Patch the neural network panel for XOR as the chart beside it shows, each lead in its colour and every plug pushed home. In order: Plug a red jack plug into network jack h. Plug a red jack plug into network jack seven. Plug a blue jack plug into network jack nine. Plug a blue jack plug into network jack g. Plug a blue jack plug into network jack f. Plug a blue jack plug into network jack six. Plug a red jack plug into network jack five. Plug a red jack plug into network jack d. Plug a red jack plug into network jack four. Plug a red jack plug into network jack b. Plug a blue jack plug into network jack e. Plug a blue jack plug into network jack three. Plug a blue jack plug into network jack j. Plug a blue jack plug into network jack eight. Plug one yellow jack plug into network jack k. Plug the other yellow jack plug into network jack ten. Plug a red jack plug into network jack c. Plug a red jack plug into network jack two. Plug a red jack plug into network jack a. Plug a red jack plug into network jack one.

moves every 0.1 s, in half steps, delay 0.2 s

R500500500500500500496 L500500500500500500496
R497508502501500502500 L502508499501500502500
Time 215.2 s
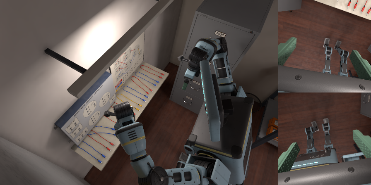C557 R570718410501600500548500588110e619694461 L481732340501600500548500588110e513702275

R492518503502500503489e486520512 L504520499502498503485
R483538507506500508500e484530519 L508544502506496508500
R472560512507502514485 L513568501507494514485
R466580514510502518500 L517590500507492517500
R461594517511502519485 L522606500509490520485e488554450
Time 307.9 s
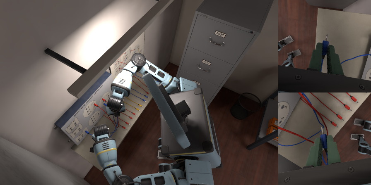C557 R460776382493598517594501533011e495714444 L440790330488598486428501569011e480728268

R467536462505478507500 L464528508495576506500
R467536462505478507500 L464526508496576508500
R466534465505476507500 L464524510497574509500
R461534471505476507500 L460524513497574509500e500514490
R449532486506472508500 L455522519498566511500
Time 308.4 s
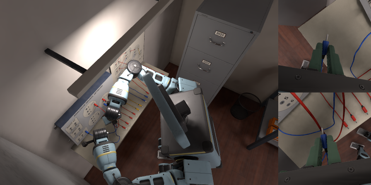C557 R452785372485597519584502554011e489719434 L431796332475597495490502600011e480733267

R436530503505468511500e491516487 L447520529501560512500
R426524519506466513500e499510506 L444516538502548513500
R422520532507464514500 L440512544502540513500
R431516533506472513500 L448510541502528511500
R443510530505480511500 L458504534504518509500
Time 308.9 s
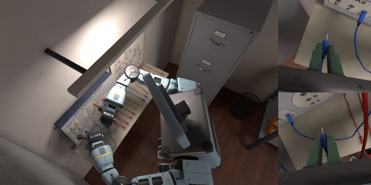C557 R436794372471594518565505576011e486724429 L418802339467594511543505590011e479738269

R463508520503488508500 L473504521502510506500
R481504511 L486502512501504504500
R492500503
R497500499
hold
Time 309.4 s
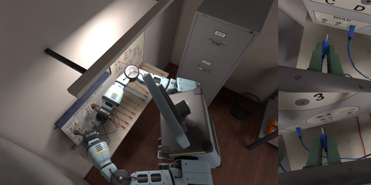C557 R425796378463591517554507584011e486727432 L409803346463591517554506584011e477743276

R500500500
hold
hold
hold
hold
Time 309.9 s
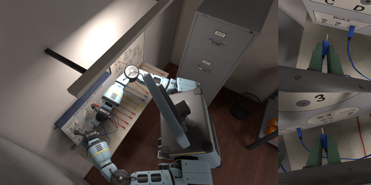C557 R425796378463591517554507584011e486727432 L409803346463591517554506584011e477743276

R497516502
R493532505
R490548507499498498500
R487554506
R488556508
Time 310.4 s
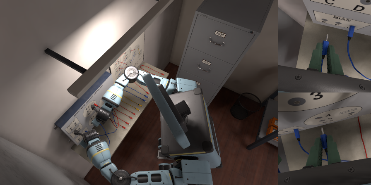C557 R424800378463591516554507584011e485729432 L409803346463591517553506584011e477743276

R491552504
R493546505
R495538503
R493524505
R490508507
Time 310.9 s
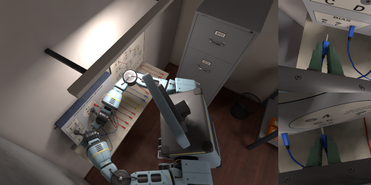C557 R421814380463592516553507584011e484737431 L409803346463591517553506584011e477743276

R490502507
R492500506
R493500505
hold
hold
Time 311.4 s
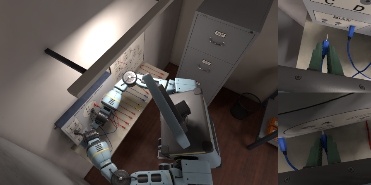C557 R419816381463592516553507584011e483739430 L409803346463591517553506584011e477743276

hold
R490500507
R485500510
R480500514
R477500516
R477500516
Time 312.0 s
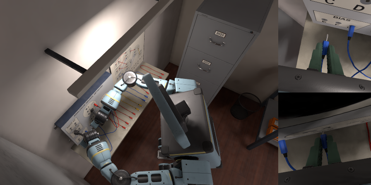C557 R418816381464592516553507584011e483740430 L410803346463591517553506584011e477743276

R484500511 L496502501
R492500506
R498500501
R500500500
hold
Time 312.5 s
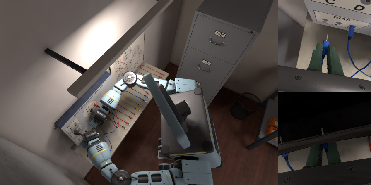C557 R417816382464592515553507584011e483740430 L409803346463591517553506584011e477743276

hold
R500500500500500500511
hold
hold
hold
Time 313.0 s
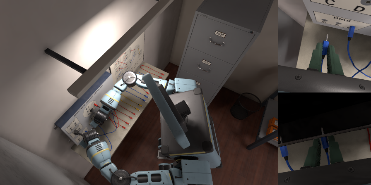C557 R417816382463592516553507584022e483740430 L409803346463591517553506584011e477743276

R500498500
R503490498
R509480496
R524466496e507466510 L501500504
R539456497502500499500e509458513 L498500511
R556458500504500499500e513460523 L498500521
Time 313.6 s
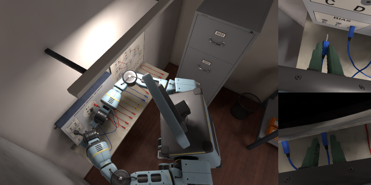C557 R419813382463592516553507584022e484739431 L409803346463591517553506584011e477743276

R566470504504502499500 L498500528
R558484506503502498500 L498502526
R539486504503500498500 L496496519
R518496502
hold
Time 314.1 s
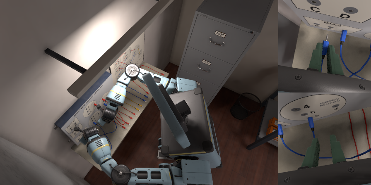C557 R433805382464591518554504584022e487729437 L408803352463591517553506584011e477743282

hold
R502500499
L498502501
L496510505499500498500
L491522508498500497500
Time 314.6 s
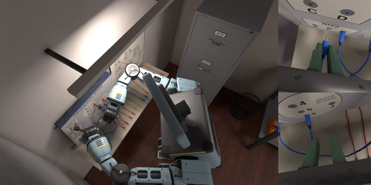C557 R434804382464591519554503584022e487729437 L408803352463591517553506584011e477743283

L490534510
L491538508499500498500
L493532507
L493524505
L492514506
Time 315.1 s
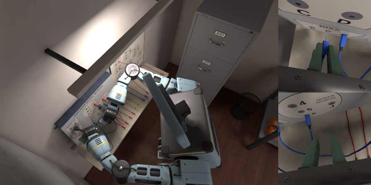C557 R434804382464591519554503584022e487729437 L406811354465592516554506584011e477747288

L489504505
L490500507
L493500505
L494502502
hold
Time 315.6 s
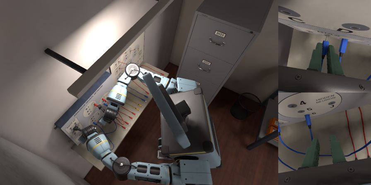C557 R434804382464591519554503584022e487729437 L404813356465592516554506584011e477750293

hold
L491502504
L484500509
L479502512
L477502513
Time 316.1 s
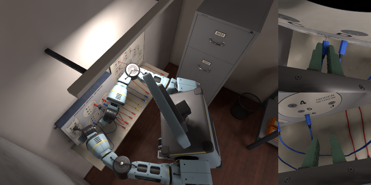C557 R435804382464591519554503584022e487729437 L403813356465592516554506584011e478750294

L481502511
hold
L492502503
L499502498
L501502497
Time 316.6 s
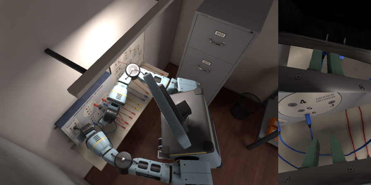C557 R435804382464591519554503584022e487729437 L402813357466593515554506584011e479752300

R498500501
L500500500
hold
hold
L500500500499500498511
hold
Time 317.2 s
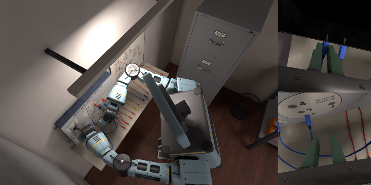C557 R434804383464591519554503584022e487729437 L402813357464592516554506584011e478751297

L500500500500500500500
hold
L501498497
L503492498
R502500499 L508484497
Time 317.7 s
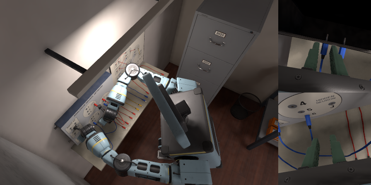C557 R434804383464591519554503584022e487729437 L402813357465592516554506584022e478751297

R508498494500502500500 L514474493500498500500
R519496489499504498500 L525468483499494498500
R539494478498508497500 L535466473498488494500
R558492468498512497500 L546470464497482492500
R576488455497514495500 L556478454498476489500
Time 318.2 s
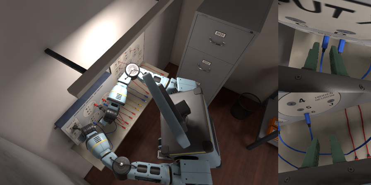C557 R436804381465592519555503583022e487728437 L405808355465592515552506585022e477747291

R589484449497518492500 L561484448498470487500
R593484451496520491500 L563486447497468485500
R590486462494522492500e499482477 L567488449497464485500
R581486488494526492500 L573488457498456487500e508476456
R569484516492530491500 L582486468501448487500e508474466
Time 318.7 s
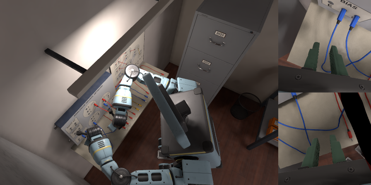C557 R457800370473594521567503575022e486725431 L420802343471596505532504595022e477739276

R557484548490536490500 L589484478502438489500e510470472
R547486572490538490500 L593484487503430491500
R540486587489540491500 L596484492504426492500
R539488589488544493500 L596484492505424494500
R538488583489546495500 L590484494505426494500
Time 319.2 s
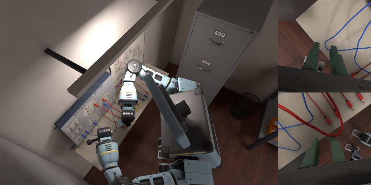C557 R474796377486597520586502552022e490722440 L442798335481598494482502598022e480732267

R533490569491550494500 L580488496505428494500
R524494549492556496500e541504552 L561494497505434497500
R516500528494562499500e525498526 L540496499503440498500e500488500
R512502507497570499500e508496509 L524500500503444498500e505490507
R507504493499576498500e495496493 L514502503503446498500
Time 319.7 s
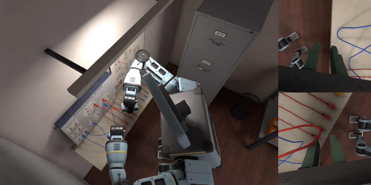C557 R483793397498599513600500508022e503724463 L464794334490599489425500566022e481729264

R505504487499576498500e492496488 L509504503502450499500
R507506485498576501500 L509504503502450499500
R511510480498576501500 L515508504502450499500
R515512473498576501500 L521508505502450499500
R520514465498576501500e486494480 L526510506502450499500
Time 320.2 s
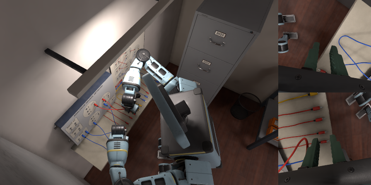C557 R486794396507599510582500443022e504723463 L468795334497599488402500522022e481727265

R522518458498576501500e484490477 L529512507503450501500
R524520457499576503500 L532512507503450501500
R524520457498574504500 L532512507503450501500
R522516461497566502500 L529510507503456501500
R517512469498554501500 L523510506503466501500
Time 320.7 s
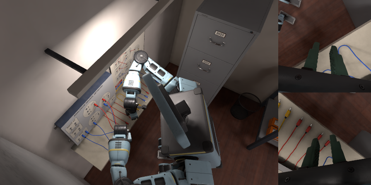C557 R491799386510599503526501403022e500722458 L475797336503599490403500475022e481728266

R511510478500538500500 L515506504503476501500
R505506487500524500500 L508504502501484502500
hold
R502500499
hold
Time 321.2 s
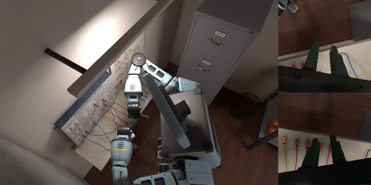C557 R495802379509600499482500402022e497722453 L481799337504600493414500448022e481729265

hold
hold
B500499498
B499493489
L501500502 B497485475
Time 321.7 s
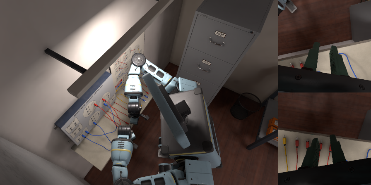C557 R495802379509600498481500402022e496722453 L481799337504600493415500448022e481729266

B495477464
B494473458
B494474460
B495479467
B497487479
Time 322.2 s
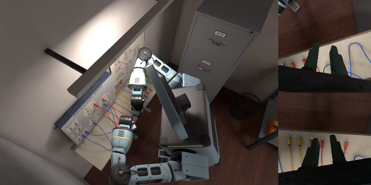C557 R501802395509600498472500404022e509722469 L483799355503600492410500456022e476729284

hold
hold
hold
hold
hold
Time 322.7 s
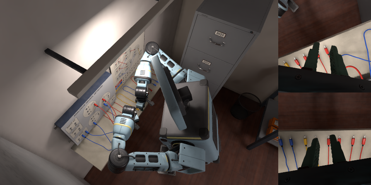C557 R506802407508600497465500406022e519722480 L485799368503600492407500463022e473729297

hold
hold
hold
hold
R493506497499506498500 L495502496500506500500
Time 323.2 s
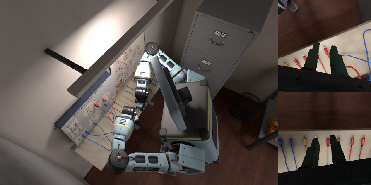C557 R506802406508600497465500406022e519722479 L485799367503600492407500462022e473729297

R484516491498514494503 L487504492499514498503
R469530483494524487500 L475506485497524499500
R454542476490534482500 L464510479497534499503
R442554469486546480500 L452514472494544499500
R433562463483554478505 L447516469494550499503
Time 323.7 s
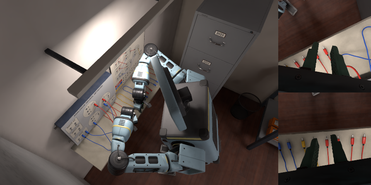C557 R503805404513599494456500410025e517726478 L482800366502600491404500472025e473730296

R430564461479556480500 L444514468496554501500
R428564462476556483500 L443514466494554502500
R437558465478550486500 L451514471494548502500
R447550473480542489503 L460512477496542501503e502500489
R462532480485530496500 L471508483498530501500
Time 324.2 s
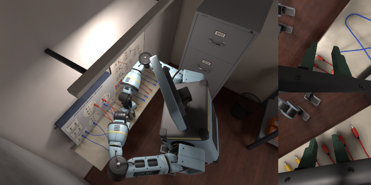C557 R485821395523592470420500440030e510743473 L468804358497599487402500518031e473733289

R477520487491518497500 L482504488498518501500
R488508493496508501500 L494502495498508501500
L497500499
hold
R501500502500500500500
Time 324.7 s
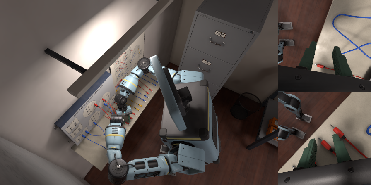C557 R477830390519587454408500461033e510753472 L462806353493599485409500541034e474733287

R500502500
R501508502
R501516502
R503528505500502500500
R503536505
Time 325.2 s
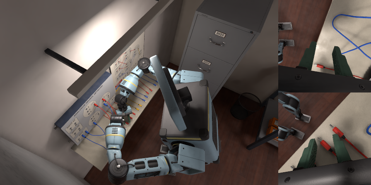C557 R477831390519587454408500462033e510753472 L462806353493599485409500541034e474733287

R500534507
R497524507
R498516504e498502497
R497508502
hold
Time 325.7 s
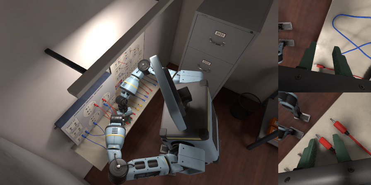C557 R477839392519587454407500462033e510758472 L462806354493599485409500541034e474733287

hold
R500500500500500500466
hold
hold
hold
hold
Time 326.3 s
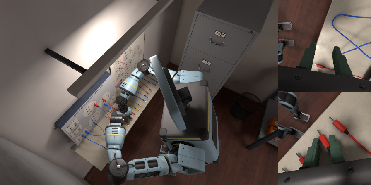C557 R477839392519587454407500462013e510757472 L462806354493599485409500541034e474733287

hold
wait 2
R501492497
R504482492 L501500502
R512470492 L503506508498500501500
R520462498499502498500 L506512515497500502500
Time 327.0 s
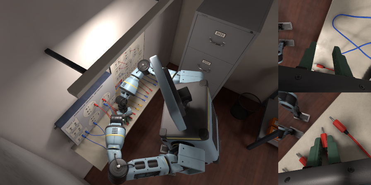C557 R477839391519587454407500462011e510757471 L462806354493599485409500541034e474733287

R535462515496502498500 L510526532492500503500
R547472533493502497500 L516538548489500505500
R557478548491502497500 L519546560486498507500
R561480553491504497500 L521550566486498507500
R562480555492504496500 L522552567486498507500
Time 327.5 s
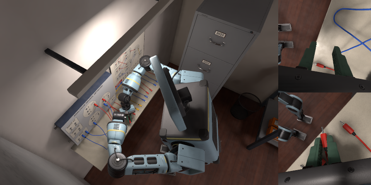C557 R484830394518586452407500464011e514752479 L464811360491598480409500541034e472736297

R560480556492502496500 L522550565485498506500
R558482552492502496500 L520548561485500506500
R554484548493504497500 L518544558487500506500
R542488537496502498500 L513534544492500506500
R526490524496500498500 L509522528493500505500
